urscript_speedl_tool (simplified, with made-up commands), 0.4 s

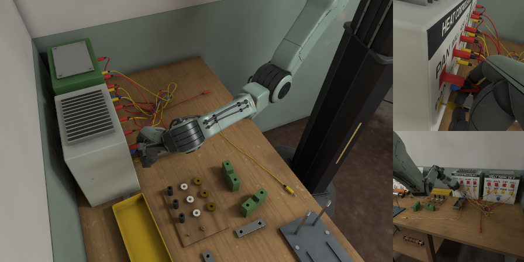R -178 728 540, -41 90 -15, -32 1 95, 0, tips 21 44 129, 26 67 132, 8 54 76, -14 52 68. Base. Camera 827, 0 74 67, 100 1 0

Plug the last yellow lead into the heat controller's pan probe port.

speedl(in_tool([0.004, -0.001, 0.004, 0.00, 0.00, 0.00]), a=5)
rq_move(255)
set_thumb([0.002, 0.008, -0.006])
set_index([0.002, -0.007, -0.007])
set_middle([0.000, 0.000, 0.000])
set_ring([0.000, 0.000, 0.000])
set_base([0.000, 0.000, 0.000])
